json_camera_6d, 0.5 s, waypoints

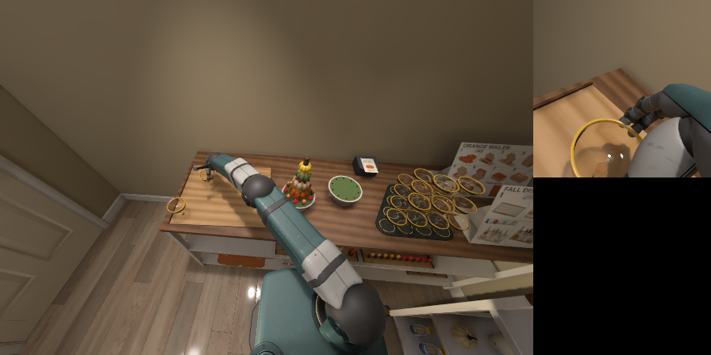R -326 -21 988, -30 67 68, -26 -74 62, 75, tips 15 4 124, 21 94 125, 4 93 125. Base. Camera 858, 0 -64 -77
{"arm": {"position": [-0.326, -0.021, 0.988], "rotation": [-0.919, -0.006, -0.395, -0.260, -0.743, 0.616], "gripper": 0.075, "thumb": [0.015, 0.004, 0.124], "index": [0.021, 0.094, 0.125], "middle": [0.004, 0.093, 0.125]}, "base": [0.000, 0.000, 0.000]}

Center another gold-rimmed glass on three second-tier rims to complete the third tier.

{"arm": {"position": [-0.312, -0.053, 0.951], "rotation": [-0.923, -0.019, -0.384, -0.243, -0.746, 0.620], "gripper": 0.060, "thumb": [0.016, 0.023, 0.124], "index": [0.020, 0.080, 0.126], "middle": [0.004, 0.086, 0.125]}, "base": [0.000, 0.000, 0.000]}
